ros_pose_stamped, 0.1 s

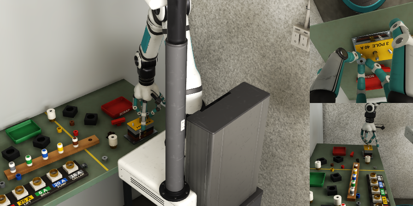R 413 -155 94, 0 0 -100, 95 32 0, 16, tips 0 -15 145, 89 -29 145, 10 13 145, -10 13 145, -97 -32 142. Base. Camera -748 928 1250, 59 -57 -57, -70 -71 -1
pose: {position: {x: 0.4128, y: -0.1553, z: 0.0944}, orientation: {x: 0.581, y: 0.814, z: 0.000, w: 0.001}}
gripper: {position: 0.0159}
thumb: {thumb_x: 0.0000, thumb_y: -0.0154, thumb_z: 0.1449}
index: {index_x: 0.0893, index_y: -0.0288, index_z: 0.1451}
middle: {middle_x: 0.0098, middle_y: 0.0129, middle_z: 0.1451}
ring: {ring_x: -0.0097, ring_y: 0.0130, ring_z: 0.1452}
little: {little_x: -0.0971, little_y: -0.0316, little_z: 0.1417}
base: {forward: 0.0000, left: 0.0000, turn_left: 0.000}

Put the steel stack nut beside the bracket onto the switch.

pose: {position: {x: 0.4129, y: -0.1551, z: 0.0881}, orientation: {x: 0.581, y: 0.814, z: 0.001, w: 0.002}}
gripper: {position: 0.0012}
thumb: {thumb_x: 0.0000, thumb_y: -0.0064, thumb_z: 0.1400}
index: {index_x: 0.0894, index_y: -0.0287, index_z: 0.1450}
middle: {middle_x: 0.0043, middle_y: 0.0060, middle_z: 0.1408}
ring: {ring_x: -0.0043, ring_y: 0.0060, ring_z: 0.1411}
